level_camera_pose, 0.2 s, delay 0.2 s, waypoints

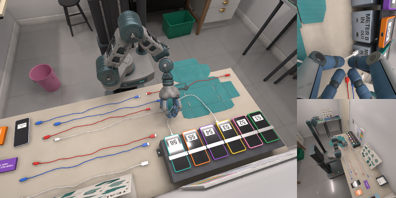R 142 779 357, 14 64 -76, -62 -54 -57, 16, tips 0 -18 156, 17 0 156, 0 16 156, -18 0 156. Base. Camera 1668, 2 86 50, 100 -2 0
R535695339514564424438446443016t500500500i500500500m500500500r500500500 B500500500

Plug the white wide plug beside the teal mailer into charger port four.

R533692339536564432458446427018t500499501i503500502m500503502r498500502
